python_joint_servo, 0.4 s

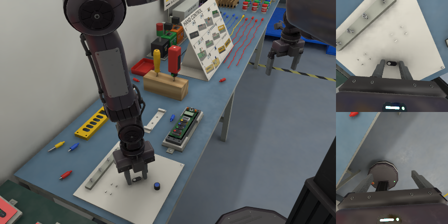R joints -9 0 -5 102 -6 -93 10, 403 -186 935, 0 0 -100, 0 -100 0, 110. L joints 32 75 -107 86 -15 -9 102, 185 472 802, -1 0 -100, 9 -100 0, 41. Torso joints 943. Base. Camera -353 550 1493, 74 -25 -63, -33 -94 -1
right.servo_j([-0.159, 0.007, -0.085, 1.785, -0.098, -1.626, 0.182])
right.gripper.move(0.110)
left.servo_j([0.555, 1.317, -1.874, 1.503, -0.267, -0.152, 1.779])
left.gripper.move(0.041)
torso.move(0.943)
base.move(0.000, 0.000, 0.000)

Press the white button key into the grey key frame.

left.servo_j([0.555, 1.318, -1.873, 1.505, -0.269, -0.151, 1.779])
left.gripper.move(0.001)
